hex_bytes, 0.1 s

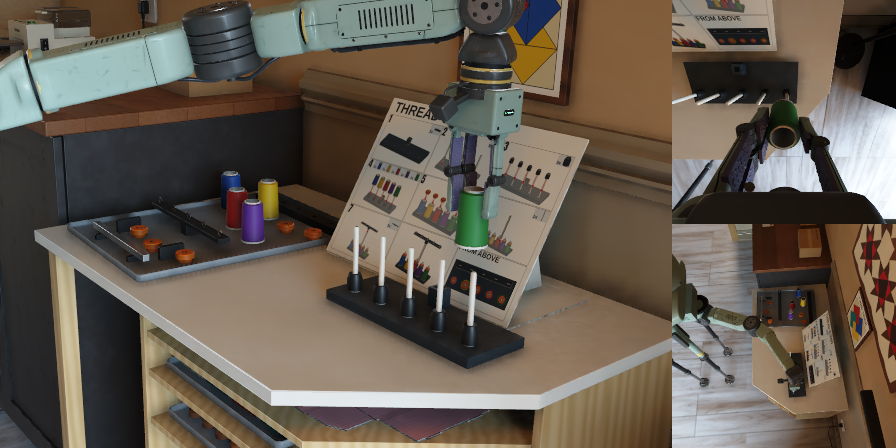R 187 319 1133, -1 100 0, 62 1 -78, 37. Base. Camera 538, 1 30 95, 100 -2 0

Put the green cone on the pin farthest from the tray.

80580C866800800800C4E800800800
